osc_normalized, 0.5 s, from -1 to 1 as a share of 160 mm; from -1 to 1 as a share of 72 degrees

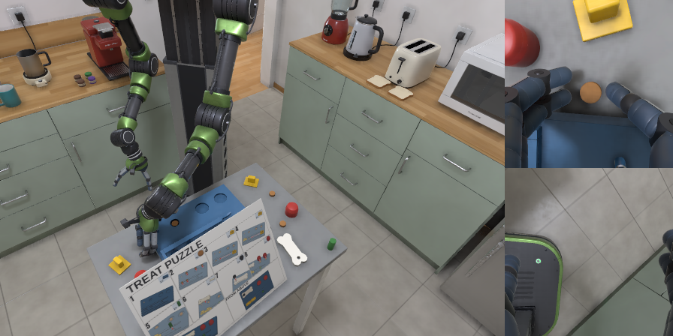R 278 -206 721, 32 -22 -92, 21 -93 29, 126, tips 0 -75 146, 12 74 147, -12 74 147. L 656 32 889, 38 -19 -91, -70 -70 -15, 31, tips 0 24 146, 12 -24 147, -12 -23 147. Base. Camera 1149 434 1826, -70 -9 -71, -16 99 4

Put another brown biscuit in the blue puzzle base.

[0.000, 0.000, 0.000, 0.000, 0.000, 0.000, -1.00, 0.000, 0.000, 0.000, 0.000, 0.000, 0.000, 0.000, 0.000, 0.000, -0.005, 0.010, -0.135, 0.000, 0.000, 0.000, 0.64, 0.000, -0.029, 0.000, 0.000, 0.029, 0.000, 0.000, 0.032, 0.000, 0.000, 0.000, 0.000]
